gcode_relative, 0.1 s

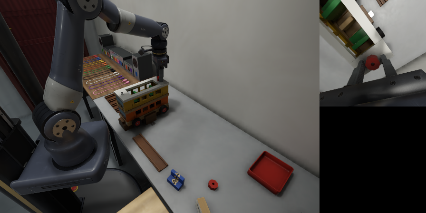R 448 300 212, 0 0 -100, -11 99 0, 41. Base. Camera 337 -426 594, 12 78 -62, 99 -16 -2

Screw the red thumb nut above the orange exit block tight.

G91 G1 X0.0 Y0.0 Z0.0 A0.1 B-0.2 C2.7 S23.5
